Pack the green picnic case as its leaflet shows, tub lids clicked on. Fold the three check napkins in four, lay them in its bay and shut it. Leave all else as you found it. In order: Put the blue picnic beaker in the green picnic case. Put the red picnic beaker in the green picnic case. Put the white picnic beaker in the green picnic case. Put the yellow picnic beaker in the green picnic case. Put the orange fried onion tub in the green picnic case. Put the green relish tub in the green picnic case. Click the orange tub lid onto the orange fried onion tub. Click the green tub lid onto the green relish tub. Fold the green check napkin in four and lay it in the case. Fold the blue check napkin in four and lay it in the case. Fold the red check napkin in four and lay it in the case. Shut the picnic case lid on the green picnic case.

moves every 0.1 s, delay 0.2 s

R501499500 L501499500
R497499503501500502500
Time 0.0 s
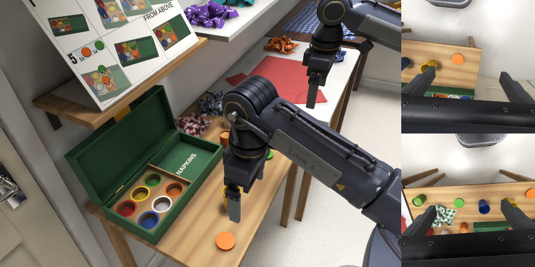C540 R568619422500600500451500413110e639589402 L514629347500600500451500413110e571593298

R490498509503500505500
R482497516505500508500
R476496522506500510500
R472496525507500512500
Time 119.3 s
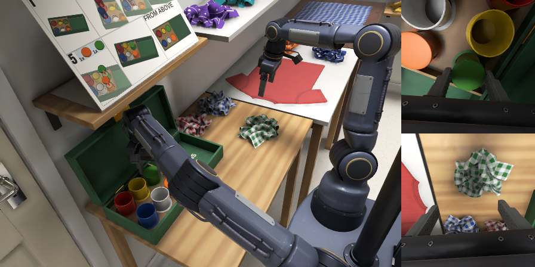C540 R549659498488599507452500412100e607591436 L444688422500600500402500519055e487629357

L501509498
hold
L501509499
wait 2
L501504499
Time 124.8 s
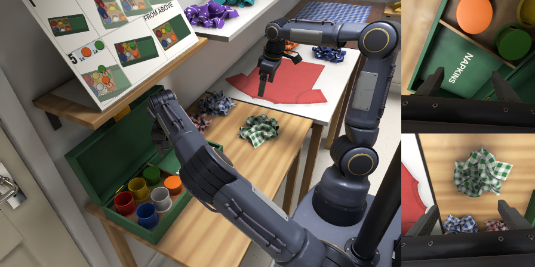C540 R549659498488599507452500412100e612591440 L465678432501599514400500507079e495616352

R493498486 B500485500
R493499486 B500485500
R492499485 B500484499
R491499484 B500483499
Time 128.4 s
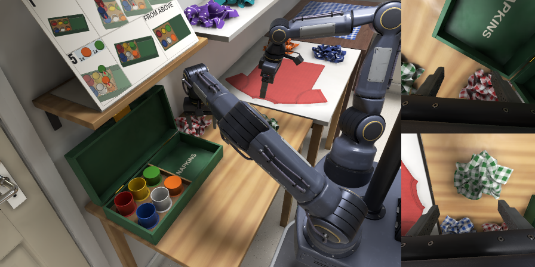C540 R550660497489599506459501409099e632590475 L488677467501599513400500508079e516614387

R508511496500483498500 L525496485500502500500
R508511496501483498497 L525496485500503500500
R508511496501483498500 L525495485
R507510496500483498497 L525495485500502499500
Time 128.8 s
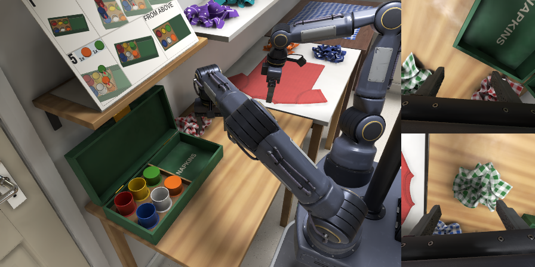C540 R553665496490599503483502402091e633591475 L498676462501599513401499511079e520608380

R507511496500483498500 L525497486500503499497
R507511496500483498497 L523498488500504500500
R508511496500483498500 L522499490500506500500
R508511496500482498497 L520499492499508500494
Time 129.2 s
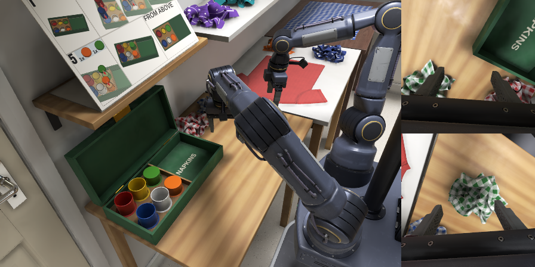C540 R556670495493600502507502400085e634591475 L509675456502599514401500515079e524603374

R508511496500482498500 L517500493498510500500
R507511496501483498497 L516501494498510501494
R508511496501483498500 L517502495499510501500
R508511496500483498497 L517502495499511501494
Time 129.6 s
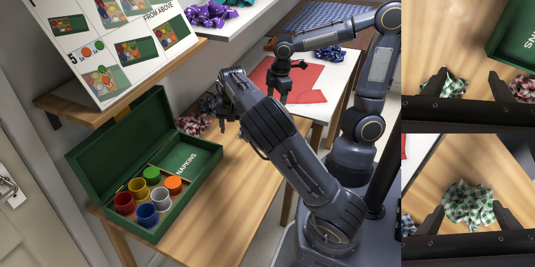C540 R559675494495600500532502405079e634591475 L517675454503599512404500527065e527601371

R508511496500483498500 L516502495499511500500
R506510497500484498497 L515501496498509500494
R506508497500486499500 L513501496499508500500
R505506498500490499497 L511501497499506500500
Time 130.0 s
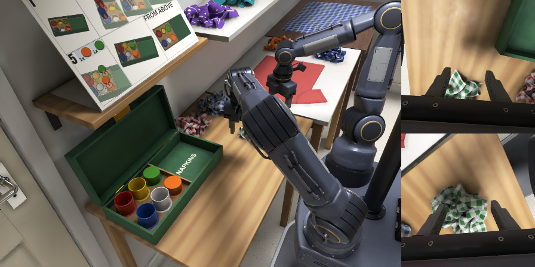C540 R562680492499600500557501418073e633591475 L524676452504600509409500542052e528600371

R504504498500493499500 L507501497499504500500
R502502499500497500497 L504500499
R501500499500499500500
R501499499500500500497 L501499499501500500497
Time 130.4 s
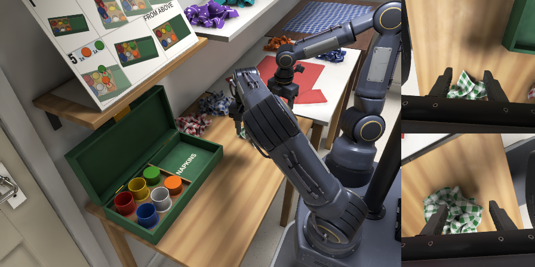C540 R564682492500600500566500425067e633591475 L527676451504600507412500548052e528600371

R500499499
R500499499500500500497
hold
hold
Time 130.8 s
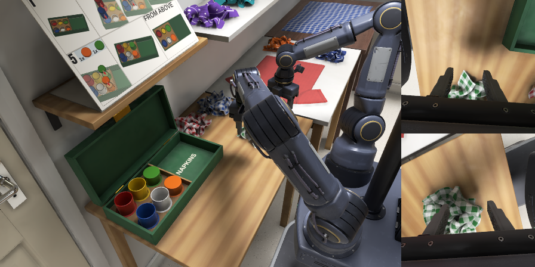C540 R564682492500600500566500425061e633591476 L527676451505600508412500548049e528600370

L503504504499503501500
L507510510498506502500
L512516516498509502497
L514519520498511502496
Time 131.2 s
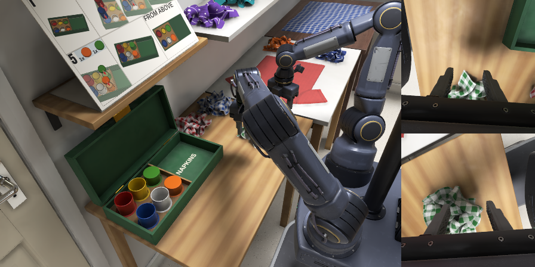C540 R564682492500600500566500425061e633591476 L528677453504600507414500550049e528600371

L515520521497512502500
L515522522497513503500e495516534
L513524520498512503500
L511526517498510502500
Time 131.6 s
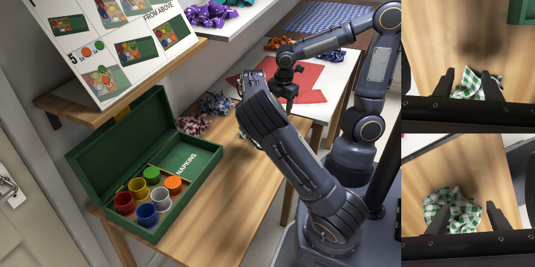C540 R564682492500600500566500425061e633591476 L534687462501600502424500565045e525606387

L507525510499506501500
L504524503
L501520499
L501514499
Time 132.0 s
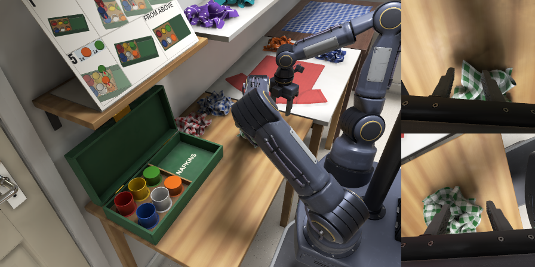C540 R564682492500600499566500425061e633591475 L537696468500600499431500572045e524611395

L500506500
L500502499
hold
hold
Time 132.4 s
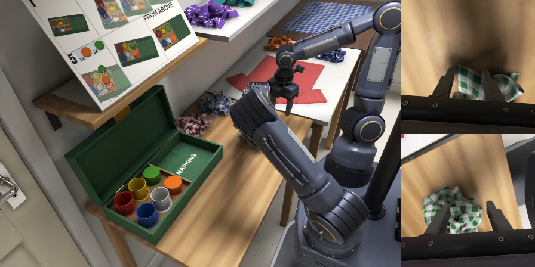C540 R564682492500600499566500425061e633591475 L537701468500600499431500572045e523613397

hold
L500501499
L500503499
L500504499
L501504499
L501504499501500500500
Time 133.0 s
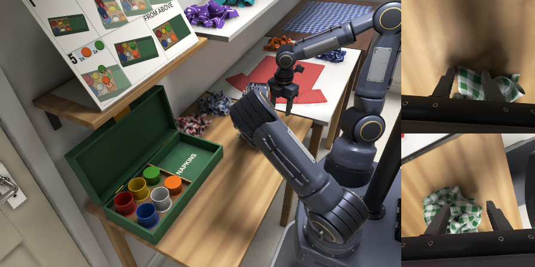C540 R564682492500600499566500425061e633591476 L537703468500600500431500572045e523613397

L501504499
L500499499500500500500
hold
hold
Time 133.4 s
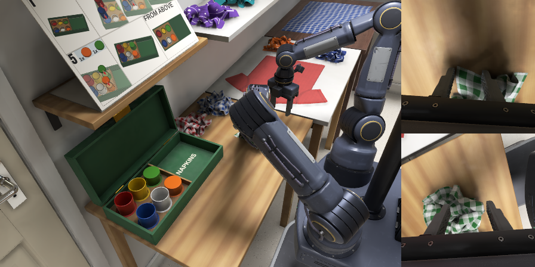C540 R564682492500600500566500425061e633591476 L537703468499600501431499572045e523613397

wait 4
L501501499
L501502499
L500503498
hold
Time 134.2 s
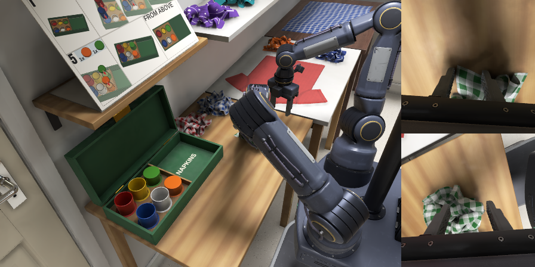C540 R564682492500600499566500425061e633591476 L537703468500600500431500572045e523613397

hold
L501502499499500500493
hold
hold
hold
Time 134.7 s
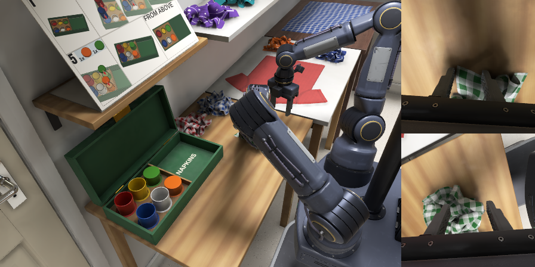C540 R564682492500600499566500425061e633591476 L537703468499600501431499572045e523613397

L501502498500500499493
hold
L501502498499500500495
hold
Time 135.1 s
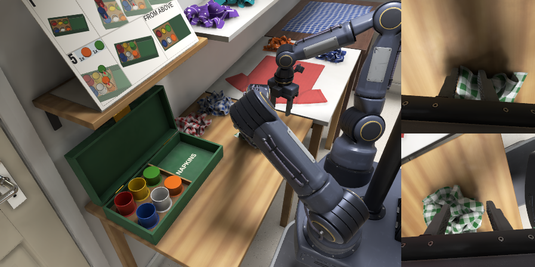C540 R564682492500600499566500425061e633591476 L537703468500600501431499572032e523613397

L500503498499500500494
hold
L501502498499500499495
hold
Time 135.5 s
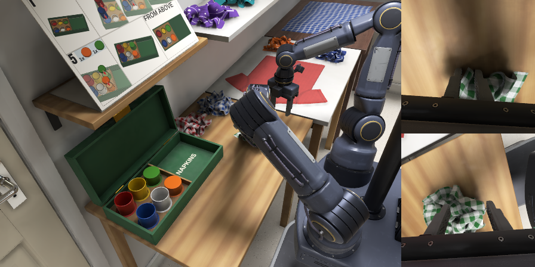C540 R564682492500600499566500425061e633591475 L537703468499600501431499572021e523613397

L501503498500500500494
hold
L501502498499501500495
L501502498499500500495
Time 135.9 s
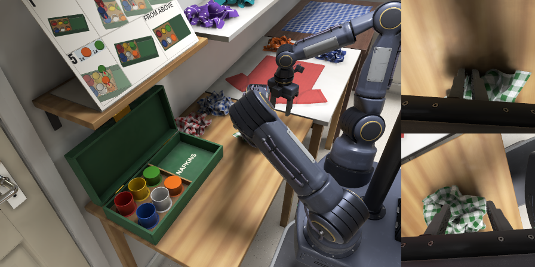C540 R564682492500600499566500425061e633591476 L537703468500600501431499572011e523613397

hold
hold
hold
hold
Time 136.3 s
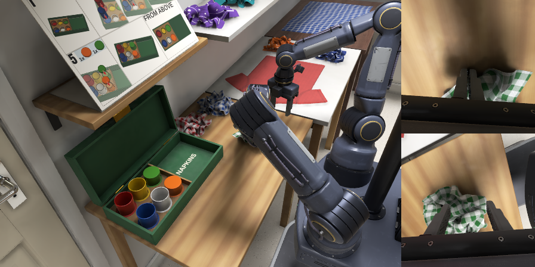C540 R564682492500600499566500425061e633591476 L537703468499600501431499572003e523613397

hold
hold
hold
hold
L500503498
hold
hold
L501502498
hold
hold
hold
hold
hold
hold
L500503499
hold
L500502498
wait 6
L501503499
hold
hold
L500502498
hold
hold
hold
hold
hold
L501503499
hold
hold
L500502498
hold
hold
hold
hold
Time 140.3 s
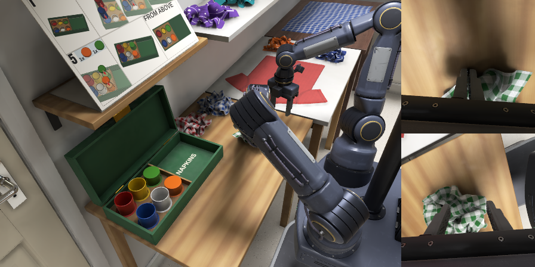C540 R564682492500600499566500425061e633591476 L537703468499600501431499572003e523613397

hold
hold
L501503499
hold
hold
L500502498
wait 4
L500496498
L500492497
L499486495
L498483492
L497486487500498500500
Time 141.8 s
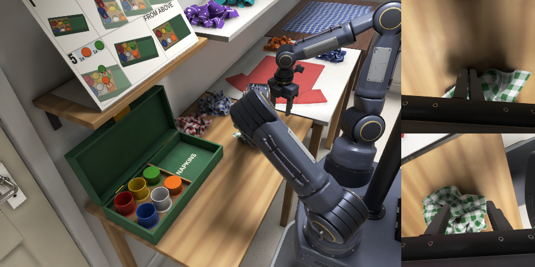C540 R564682492500600499566500425061e633591475 L537702467499600500431499572003e523612396

L497491482500496500500
L497496479500495500500
L497498479500495500500
L497500478499495499500
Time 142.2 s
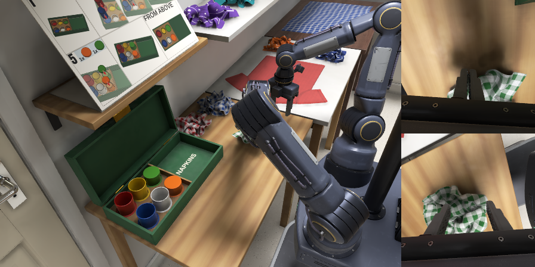C540 R564682492500600499566500425061e633591475 L536697462499600500429499570003e524609391

L498500478499496499500
L497500478500495500500
L497499478500495500500
L497499478500495500500
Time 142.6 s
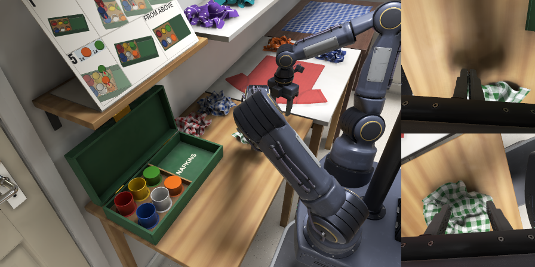C540 R564682492500600499566500425061e633591476 L535697454500600499424501565003e525606383

L498500479500496500500
L498500480500496500500
L498499482499496500500
L498499487500497500500
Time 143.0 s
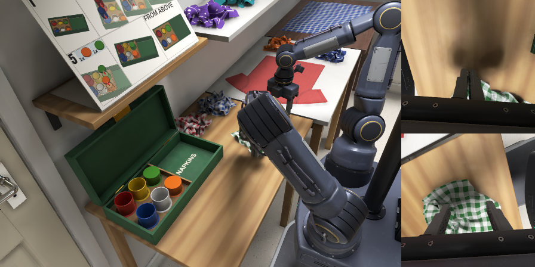C540 R564682492500600499566500425061e633591475 L534697445500600500420500560003e526602376

L499499490500498500500
hold
L500500498
hold
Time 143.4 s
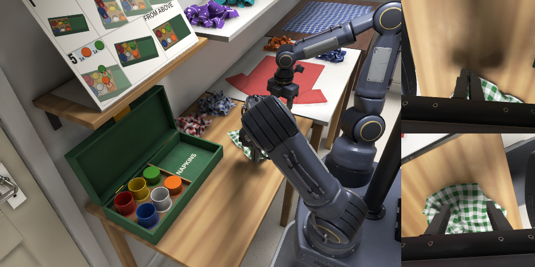C540 R564682492500600499566500425061e633591476 L533697439500600500417500556003e528601371

hold
R491499499500499501503
R481498499499499501511
R469498499499498501500
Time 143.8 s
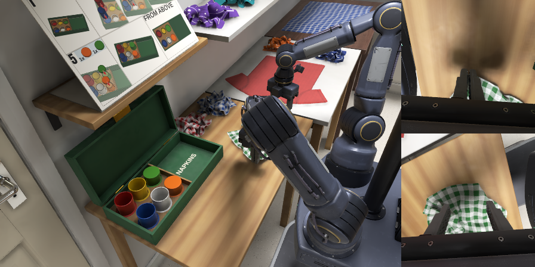C540 R564682492500600499566500425061e633591475 L533697439500600500417501556003e528601370

R462498500499497502518
R459498500498497503500 L501499499
R459497499498497503513
R458497499498497503500
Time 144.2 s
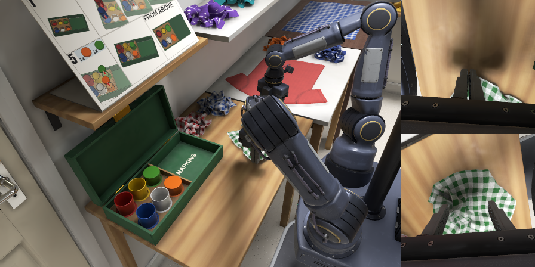C540 R552682491498600498568500427074e622590475 L533697439500600499417501556003e528601370

R460498499498497502503
R468498500499498502500
R477498500499499502500
R489498500
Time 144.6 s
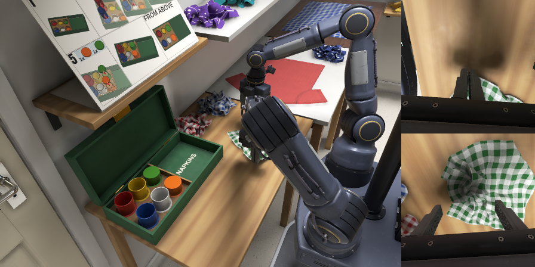C540 R535681491496600494571499430090e607592475 L533697439500600500417500556003e528600370

R497499499500499501500
hold
hold
R499501500501497500497
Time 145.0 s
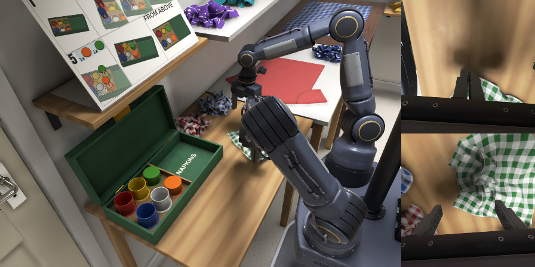C540 R528681491494600493572500431090e602593475 L533697439500600500417500556003e528600370

R497503499501493500500
R494505498501488500500
R493505498501485500500
R493506498502483499497
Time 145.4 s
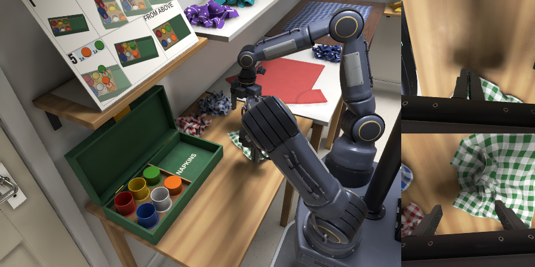C540 R528682490494600494577500436089e601593476 L533697439500600500417501556003e528600370

R493506498502483499500
R492506498502483500497
R492506498501483500500
R493506498501484500497
